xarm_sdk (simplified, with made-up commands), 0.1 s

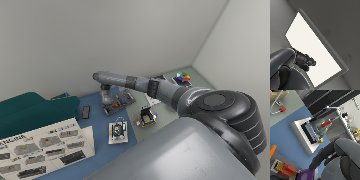R 492 -27 923, -1 33 -94, -98 20 8, 13, tips 18 26 124, 25 65 125, 6 45 64, -14 43 56. L 368 298 1714, 26 -60 76, -39 -78 -48, 96, tips 17 13 122, 29 -106 123, 6 -107 125, -18 -107 121. Base. Head -30 54. Camera 113 -36 1575, 51 -29 -81, -50 -87 0
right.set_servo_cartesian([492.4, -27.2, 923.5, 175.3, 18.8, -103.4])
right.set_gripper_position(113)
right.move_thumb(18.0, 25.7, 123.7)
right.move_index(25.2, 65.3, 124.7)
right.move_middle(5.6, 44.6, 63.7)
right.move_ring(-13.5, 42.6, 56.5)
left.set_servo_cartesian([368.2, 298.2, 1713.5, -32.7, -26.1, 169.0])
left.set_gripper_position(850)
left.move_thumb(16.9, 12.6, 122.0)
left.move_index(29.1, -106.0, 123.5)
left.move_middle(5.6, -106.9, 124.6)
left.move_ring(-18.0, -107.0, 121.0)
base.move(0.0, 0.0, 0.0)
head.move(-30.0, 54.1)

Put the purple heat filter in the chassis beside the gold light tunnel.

right.set_servo_cartesian([492.4, -27.7, 918.0, 175.3, 18.8, -103.3])
right.set_gripper_position(0)
right.move_thumb(19.7, 37.2, 121.2)
right.move_index(24.2, 55.5, 121.8)
right.move_middle(5.6, 44.8, 64.2)
right.move_ring(-13.4, 42.3, 56.8)
left.set_servo_cartesian([368.3, 298.0, 1713.5, -32.7, -26.1, 169.0])
